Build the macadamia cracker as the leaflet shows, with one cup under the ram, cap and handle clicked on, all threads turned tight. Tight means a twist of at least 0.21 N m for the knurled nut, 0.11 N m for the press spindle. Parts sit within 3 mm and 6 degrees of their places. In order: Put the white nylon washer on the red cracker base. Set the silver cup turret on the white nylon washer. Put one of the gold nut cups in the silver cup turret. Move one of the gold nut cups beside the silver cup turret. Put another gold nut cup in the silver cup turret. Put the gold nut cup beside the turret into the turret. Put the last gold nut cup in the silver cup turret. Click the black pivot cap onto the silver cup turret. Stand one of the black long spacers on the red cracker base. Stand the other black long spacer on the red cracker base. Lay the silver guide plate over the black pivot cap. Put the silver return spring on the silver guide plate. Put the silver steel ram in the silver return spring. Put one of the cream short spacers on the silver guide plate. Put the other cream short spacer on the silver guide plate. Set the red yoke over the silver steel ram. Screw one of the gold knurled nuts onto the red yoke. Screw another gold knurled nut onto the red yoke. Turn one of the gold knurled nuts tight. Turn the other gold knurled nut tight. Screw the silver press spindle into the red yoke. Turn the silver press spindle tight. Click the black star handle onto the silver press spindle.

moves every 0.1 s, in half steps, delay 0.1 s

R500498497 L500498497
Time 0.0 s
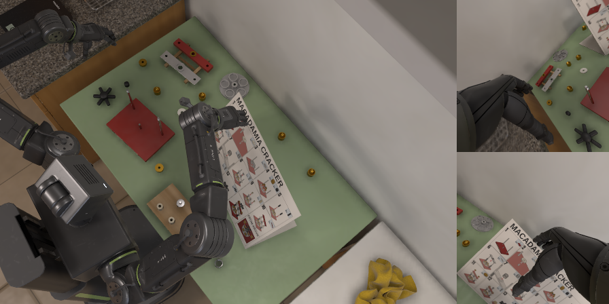C571 R512810376500600500585500553081t513490603i518589604m503590605r489590602l476588586e501758287 L415821441500600500415500447080t513510603i518411604m503410605r489410602l476412586e334786388

hold
Li501500500r500509501l500502501
Lm501500500r500536496l502520506
Li502500500m502500500r502553473l505545497
Lr502542457l506551473
Lr502518463l503530461
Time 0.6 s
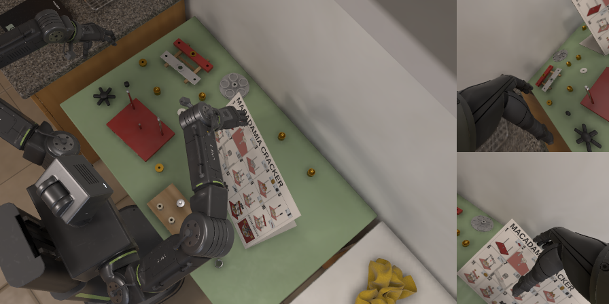C571 R512810376500600499585500553081t513490603i518589604m503590605r489590602l476588586e501758287 L415821441500600500415500447080t513510603i519411604m504410605r489448595l478436591e334786389

Ll502509469
Ll500500489
Lr500500496l501500496
Rm500499500 Lr500500498
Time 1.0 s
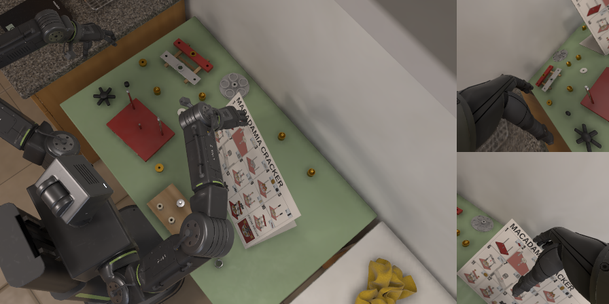C571 R512810376500600499585500553081t513490603i518589604m503590605r489590602l476588586e501758287 L415821441500600500415500447080t513511603i520411604m505410605r491466559l482468552e334786389

Ri498500500m500484499r500491501l500498501 Lr500500498
Ri496500500m500463488r500464495l502480506 Ll500500499
Ri496500500m501454468r502447472l505455497
Rm502466464r502458456l506449473
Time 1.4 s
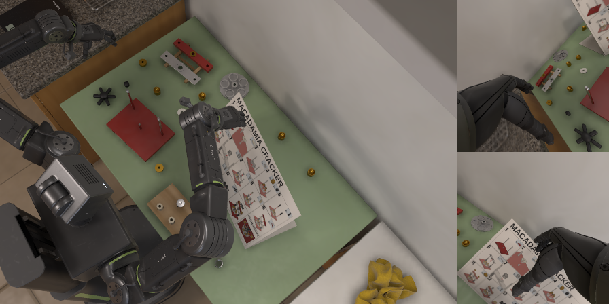C571 R512810376500600499585500553072t513490603i515589604m503560598r489563601l478574591e501758287 L415821441500600500415500447080t513511603i520411604m505410605r491467556l482467550e334786389

Rm501486474r502482464l503470461
Rl502491469
Rm500499494l500500489
Rr500501496l500500496
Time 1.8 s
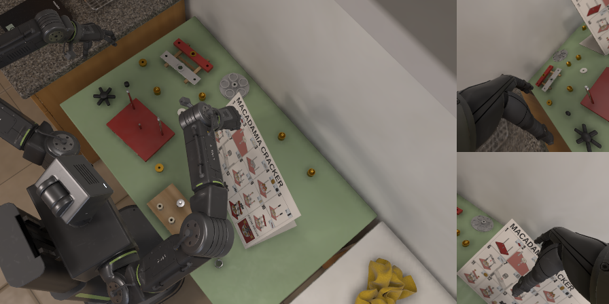C571 R512810376500600500585500553060t513489603i513588604m505537566r491533559l482532553e501758287 L415821441500600500415500447080t513511603i520411604m505410605r492467556l482467550e334786389

Rl500500498 B499505500
Rr500500498 B498515500
B497527500
B496530501
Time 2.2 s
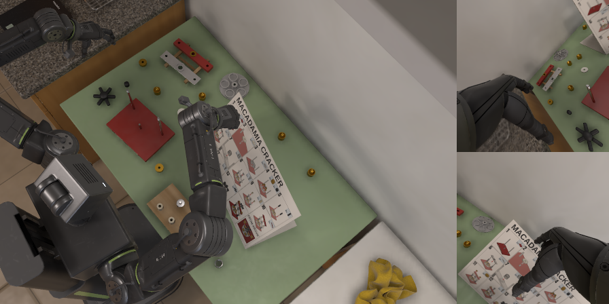C571 R511810378500600500585500553060t513489603i513588604m505536563r492534556l482532550e499758289 L413820443500600500415500447080t513511603i520411604m505410605r492467556l482467550e332786390

B497523501
hold
hold
hold
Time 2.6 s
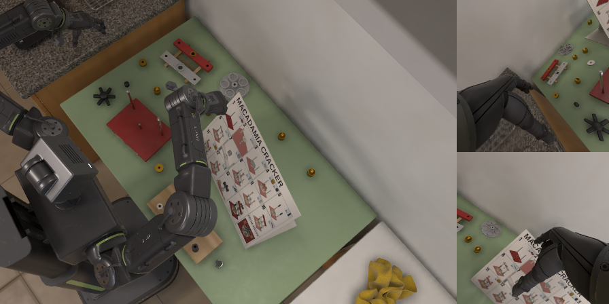C571 R504810386501600499585500553060t513489603i513588604m505536563r492534556l482532550e493758296 L406821452500600499415500447080t513511603i520411604m505410605r492467556l482467550e326786397

hold
hold
hold
hold
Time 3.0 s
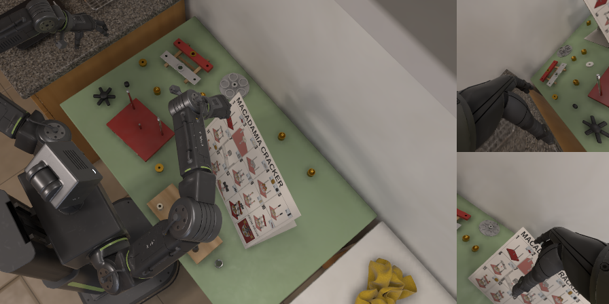C571 R505810385500600499585500553060t513489603i513588604m505536563r492534556l482532550e494758296 L408821450500600500415500447080t513511603i520411604m505410605r492467556l482467550e327786397

hold
hold
hold
hold
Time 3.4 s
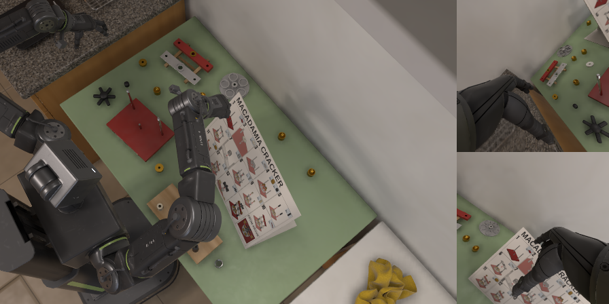C571 R505810384500600500585500553060t513489603i513588604m505536563r492534556l482532550e494758296 L408820450500600500415500447080t513511603i520411604m505410605r492467556l482467550e327786397

R489524509500488500500t500502501i499498501
R481550521500474500500t500507501i499493500
R473576530500460500500t500510499i499488494
R468590538500454500500t500512494i500487489
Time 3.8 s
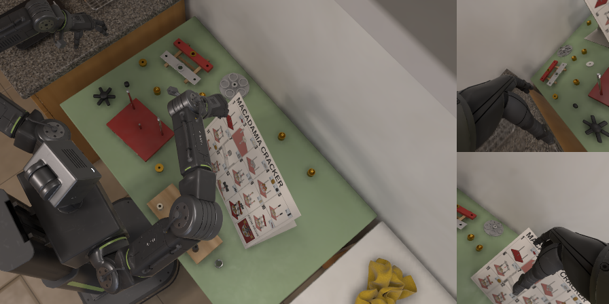C571 R503814387500600499580500560054t513493604i512582605m505536563r492534556l482532550e495759297 L408821450500600500415500447080t513511603i520411604m505410605r492467556l482467550e327786397

R464596540501450501500i500489488e527546533
R461600543501448501500i500498494e524550536
R461600543501448501500i500498496e523554540
R461604546501448501500t499496489e523562546
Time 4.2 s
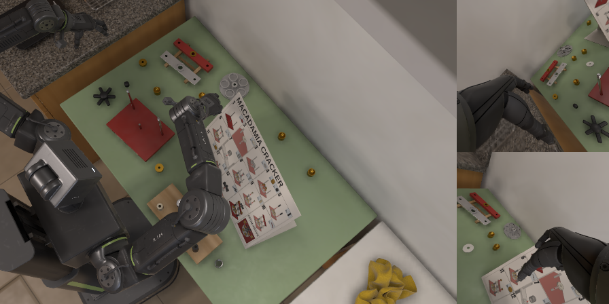C571 R498830394500600499561501579032t513509607i512570593m505536563r492534556l482532550e499766302 L408821450500600500415500447080t513511603i520411604m505410605r492467556l482467550e327786397

R458606549503448500500t499500488e521570551
R458608551503448500500i500499500e517578556
R456608552503448500500t500504495e511582556
R457604550501448501500t500503499i500498500e507586555
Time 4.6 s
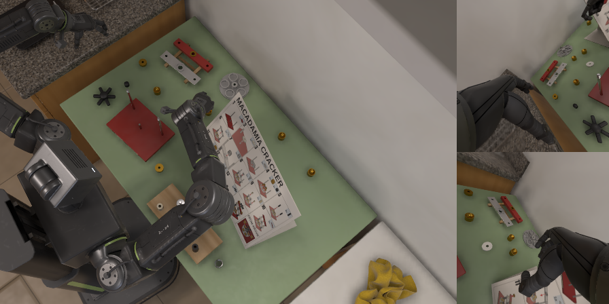C571 R492847402501600499535501594032t513508592i513568591m505536563r492534556l482532550e502777310 L408821450500600500415500447080t513511603i520411604m505410605r492467556l482467550e327786397

R458598546501448501500t500506500i501494499m500500498r500500498l500501499e508592548
R461590543503448500500t499500500i500499500m501500500r500500499l500501500e513608539
R462582538503448500500t500500499i500502501e514622532
R465576536503448500500m500500501r500500501e510634528
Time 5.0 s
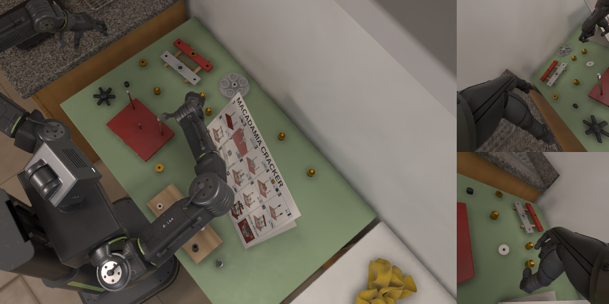C571 R485863410500600499507501600027t513511592i513565591m505536562r492534555l482533550e504791318 L408821450500600500415500447080t513511603i520411604m505410605r492467556l482467550e327786397

R465570533503450500500i500502500e502636524
R466568531501452501500e488630522
R470560527501456501500e477616525
R475552521501462501500e473596521
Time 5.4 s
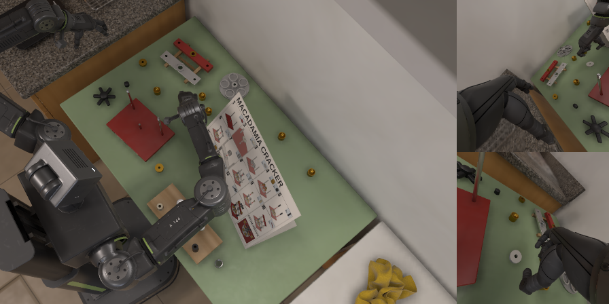C571 R479875416500600499478501598029t513511591i513568591m505536563r492534556l482533550e504812323 L408821450500600500415500447080t513511603i520411604m505410605r492467556l482467550e326786397

R482540514503472500500e477570514
R489530506503482500500e482548511
R496518502e489530506
R499508499
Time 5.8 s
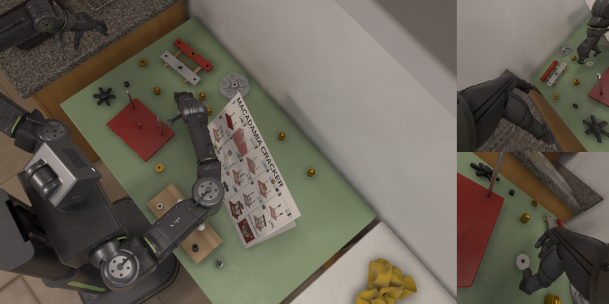C571 R476881419500600500463500593029t513511591i513568591m505536563r492534556l482533550e501825325 L408821450500600500415500447080t513511603i520411604m505410605r492467556l482467550e326786397

hold
R500500497500500500500
hold
hold
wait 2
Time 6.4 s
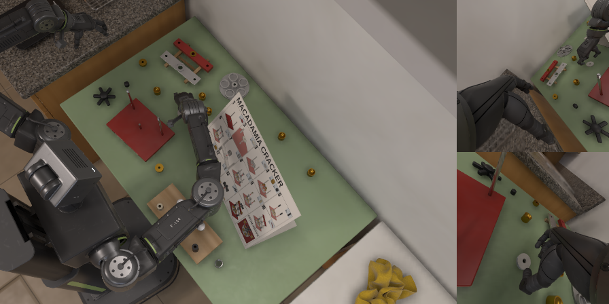C571 R476882419500600500462500593029t513511591i513568591m505536563r492534556l482533550e500827325 L408821450500600500415500447080t513511603i520411604m505410605r492467556l482467550e326786397

hold
R498496496
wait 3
R500506497
R500514497e494518500
R499524499e490528502
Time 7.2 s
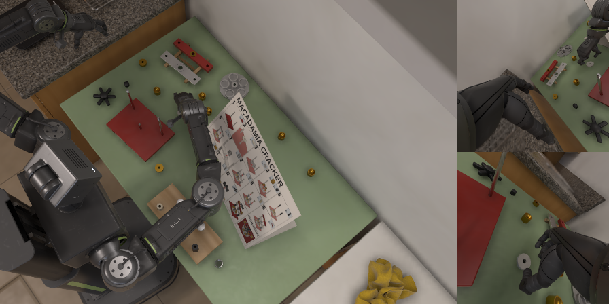C571 R476882419500600500462500593029t513511591i513568591m505536563r492534556l482533550e500827325 L408821450500600500415500447080t513511603i520411604m505410605r492467556l482467550e326786397

R500526500e487532502
R500528500e487526505
R499526499e490522499
R500522497
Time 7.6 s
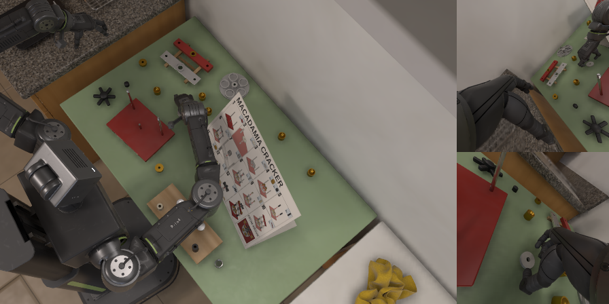C571 R476886419500600500462500593029t513511591i513568591m505536563r492534556l482533550e499831325 L408821450500600500415500447080t513511603i520411604m505410605r492467556l482467550e326786397

R499516499
R500510497
R499508499
hold
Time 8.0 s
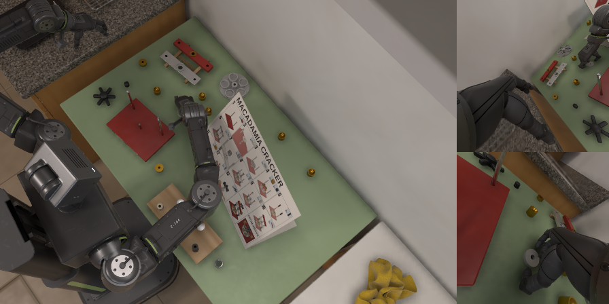C571 R476890419500600500462500593029t513511591i513568591m505536563r492534556l482533550e498834325 L408821450500600500415500447080t513511603i520411604m505410605r492467556l482467550e326786397

hold
hold
R500502497
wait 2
Rt501506500i500495501
hold
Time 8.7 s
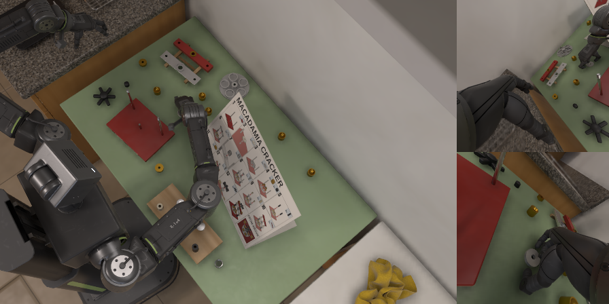C571 R476890419500600500462500593029t513511591i513568591m505536563r492534556l482533550e498834326 L408821450500600500415500447080t513511603i520411604m505410605r492467556l482467550e327786397

Ri501495500
Ri500495500
Ri501495500
Rt500501500i500495501
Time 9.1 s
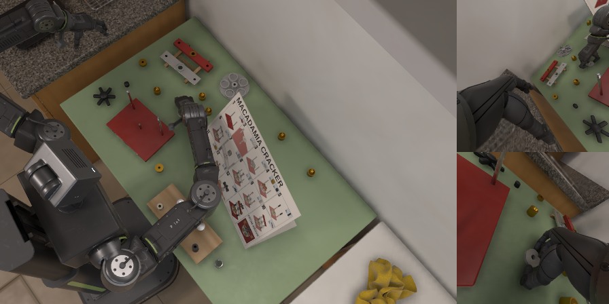C571 R476890419500600500462500593020t514517591i514562591m505536563r492534556l482533550e498834325 L408821450500600500415500447080t513511603i520411604m505410605r492467556l482467550e327786397

Rt500502500i500496501
Rt500499500i500499500m500500499
Rt500500499m500500498r500500498l501500499
Rt500502499i500498499l501500498
Ri500498500m500500498
Rr500501498
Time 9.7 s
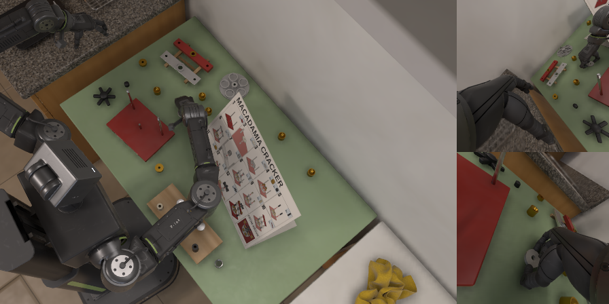C571 R476890419500600500462500593017t514518590i514559591m505536561r492533554l482533549e498834325 L408821450500600500415500447080t513511603i520411604m505410605r492467556l482467550e327786397

Rl500500499
Rm500500499
R500498497
R500486497
R500468497
R497434497
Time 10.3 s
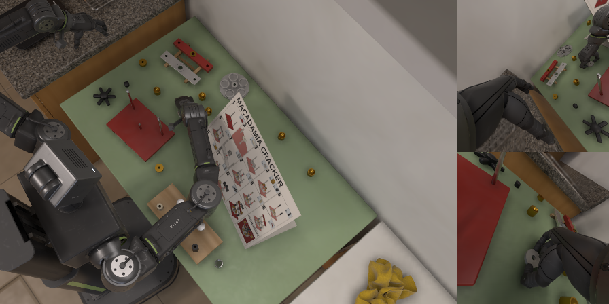C571 R476890419500600500462500593017t514518590i514559591m505536559r492534552l482533548e498834325 L408821450500600500415500447080t513511603i520411604m505410605r492467556l482467550e327786397

R491406498
R467394494500504500500
R439398490500506500500e508436510
R407418483500510500500
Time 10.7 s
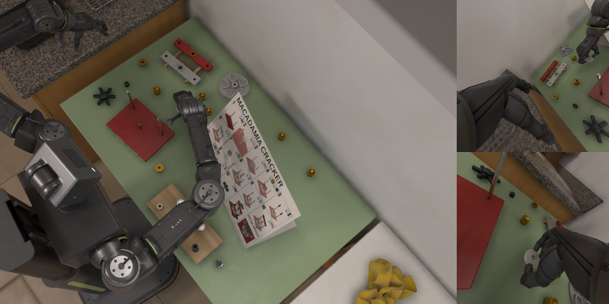C571 R475877419500600500463500593017t514518590i514559592m505536559r492534552l482533548e500828325 L408821450500600500415500447080t513511603i520411604m505410605r492467556l482467550e326786397

R387438475500512500500
R381460461500514500500
R382480446500514500500
R394504430500514500500e497508503
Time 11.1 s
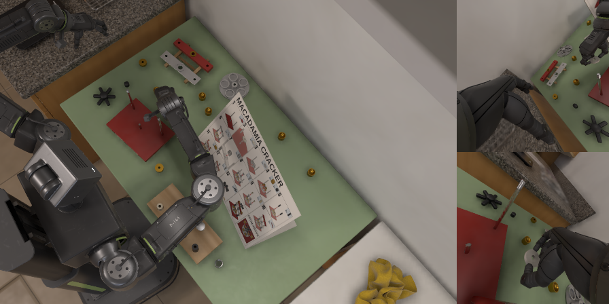C571 R459866416501600500469500595017t514518590i514559592m505536559r492534552l482533548e500819327 L408821450500600500415500447080t513511603i520411604m505410605r492467556l482467550e326786397

R410522423499514501500e501530496
R435538435499512501500e498556493
R458546454499508501500e494566492
R478546474499506501500e493560493
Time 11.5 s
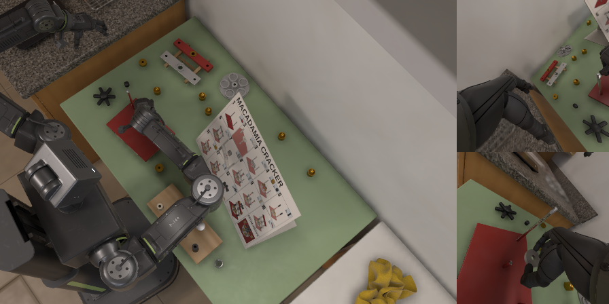C571 R443868405501600500477500597017t514518590i514559592m505536559r492534552l482533548e500822326 L408820450500600500415500447080t513511603i520411604m505410605r492467556l482467550e327787397

R491536486
R497522494
hold
hold
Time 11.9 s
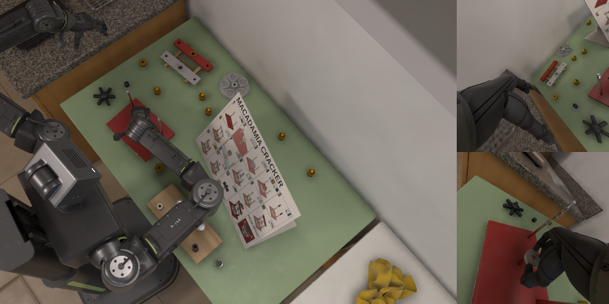C571 R441875402500600500479500598017t514518590i514559592m505536559r492534552l482533548e499830325 L408821450500600500415500447080t513511603i520411604m505410605r492467556l482467550e327787397

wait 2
R499500499
R499504499e496516499
R499508499e493528496
R500510497e493530496
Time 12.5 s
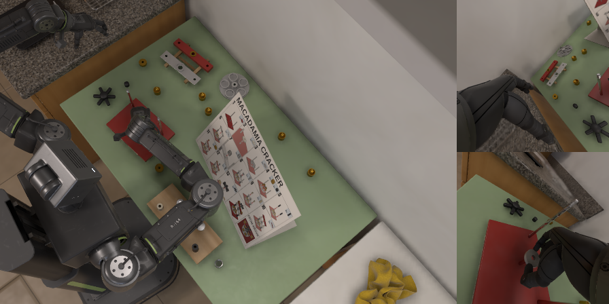C571 R440876402500600500479500598017t514518590i514559592m505536559r492534552l482533548e499830325 L408821450500600500415500447080t513511603i520411604m505410605r492467556l482467550e327787397

R500512497e493526496
R500512497
R500510497
R500508497
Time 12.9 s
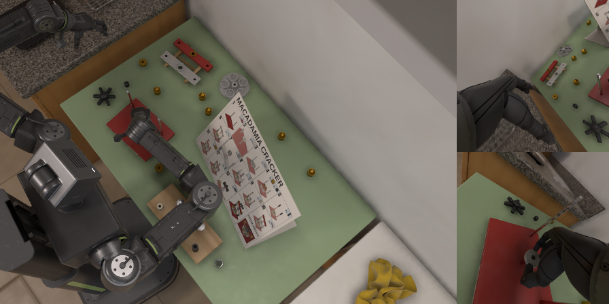C571 R440877402500600500479500598017t514518590i514559592m505536559r492534552l482533548e498835325 L408821450500600500415500447080t513511603i520411604m505410605r492467556l482467550e327786397

hold
hold
hold
hold
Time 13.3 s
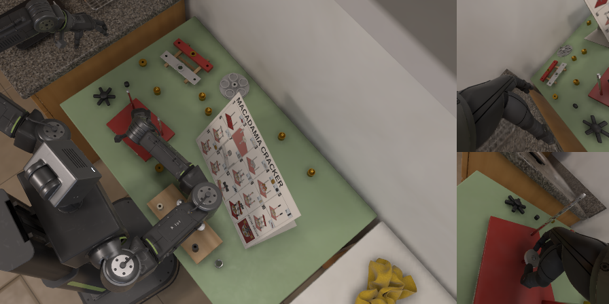C571 R441879402500600500479500598017t514518590i514559592m505536559r492534552l482533548e498836324 L408821450500600500415500447080t513511603i520411604m505410605r492467556l482467550e327786397

R500510497
R500520497
R500532497e491532495
R500538497e487546491
R500534497e487544491
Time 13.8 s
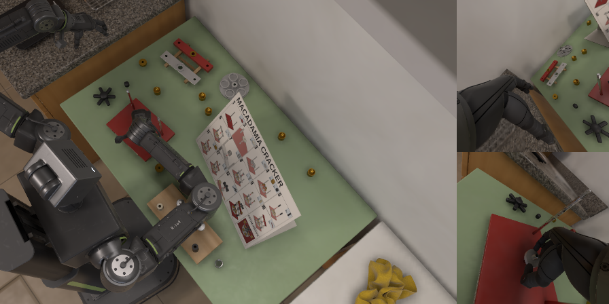C571 R441881402500600500479500598017t514518590i514559592m505536559r492534552l482533548e498837324 L408821450500600500415500447080t513511603i520411604m505410605r492467556l482467550e327786397

R497528497
R497518497
hold
hold
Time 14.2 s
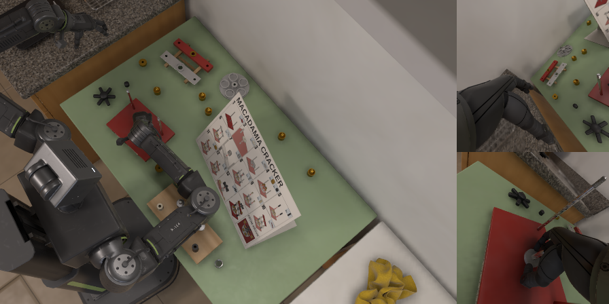C571 R441886402500600500479500598017t514518590i514559591m505536558r492534552l482533548e496843323 L408821450500600500415500447080t513511603i520411604m505410605r492467556l482467550e327786397

hold
R497502497
R497500497t500501500i500500501
R498496496t500499500i500501500
R498490496t500498500i500502500
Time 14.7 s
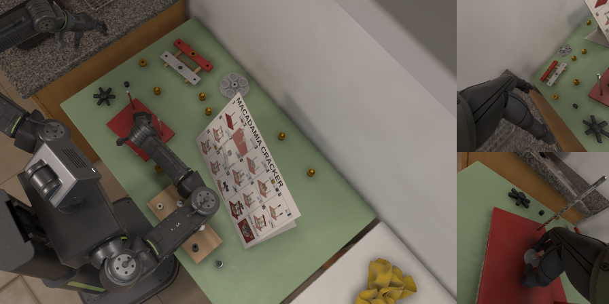C571 R441886402500600500479500598017t514518590i514559591m505536558r492534552l482533548e496843322 L408821450500600500415500447080t513511603i520411604m505410605r492467556l482467550e327786397

R498466496501504499500t499497500i499503500
R498436496501508499500t499497500i499503500e506468511
R505398491501512499500t499492501i499509500m500500501r500500501l500500501e521422516
R515374484500514500500t499491504i499511504m500500502r500500502e532378516
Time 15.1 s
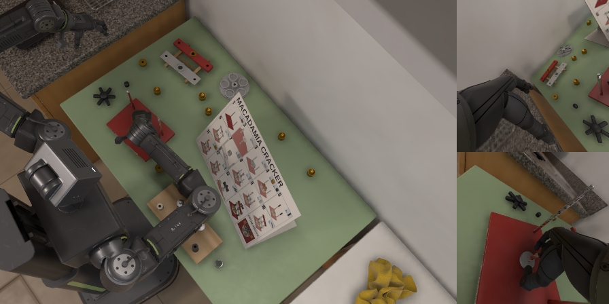C571 R441880402500600500482500598023t514514591i514563591m505536559r492534552l482533548e497842323 L408821450500600500415500447080t513511603i520411604m505410605r492467556l482467550e327786397

R530364470500516500500t499493503l500500501e547340499
R545364457500516500500m500500502r500500502l500500501e550334478
R560374444500516500500e554360449
R572384430500514500500e553390427 Le501498501
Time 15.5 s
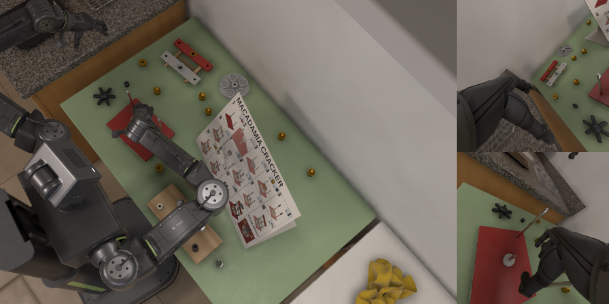C571 R446859397500600501490499600036t513506594i513573595m505536562r492534555l482533549e503820323 L408821450500600500415500447080t513511603i520411604m505410605r492467556l482467550e327787397

R584404420499512501500e557402403
R595418411497510500500l501500501e556426389
R601428408497508500500e552440375
R603436402497508500500
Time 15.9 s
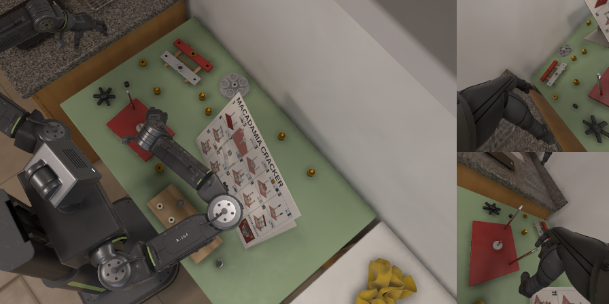C571 R459844385500600501497499600036t512506594i513573595m505536562r492534555l482533550e513803309 L408821450500600500415500447080t513511603i520411604m505410605r492467556l482467550e327786397

R605444401499508499500
R604450398500508500500
R604458395500508500500
R604464392497508500500
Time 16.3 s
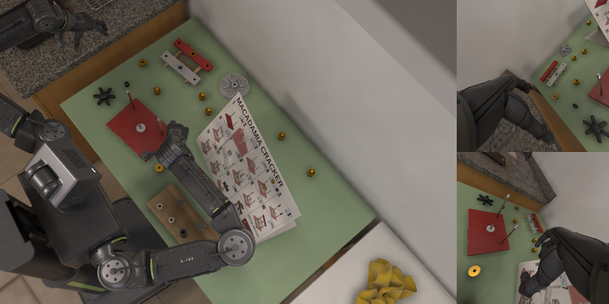C571 R476835370500600501502499600036t512506594i513573595m505536562r492534555l483533550e520799287 L408821450500600500415500447080t513511603i520411604m505410605r492467556l482467550e327786397

R604472389497510500500
R604478386497510500500e488512353
R604486384499512499500e476514351
R602490382499512499500
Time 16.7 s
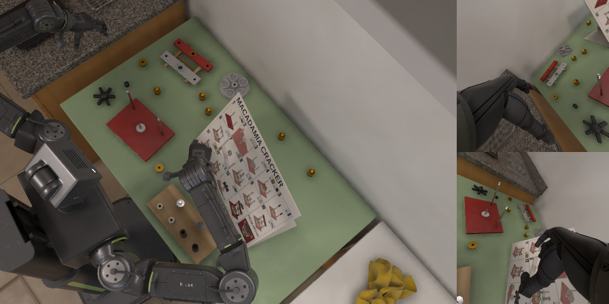C571 R493831352500600501507499600036t512506594i513573595m505536562r492534555l483533550e521801263 L408821450500600500415500447080t513511603i520411604m505410605r492467556l482467550e327786397

R601498381500512500500
R598504381500512500500
R598508381500512500500
R597512380497514500500
